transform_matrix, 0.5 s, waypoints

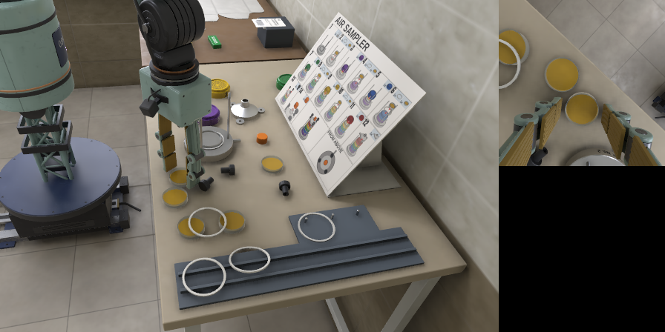R 469 -697 33, 0 0 -100, -57 82 0, 68. Base. Camera 430 -1359 632, 22 72 -66, 97 -23 7
matrix: -0.818 -0.575 -0.003 0.469 -0.575 0.818 0.001 -0.697 0.002 0.003 -1.000 0.033; gripper: 0.068
base: 0.000 0.000 0.000

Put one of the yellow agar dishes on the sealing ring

matrix: -0.819 -0.574 -0.002 0.469 -0.574 0.819 -0.001 -0.696 0.003 0.000 -1.000 0.029; gripper: 0.051
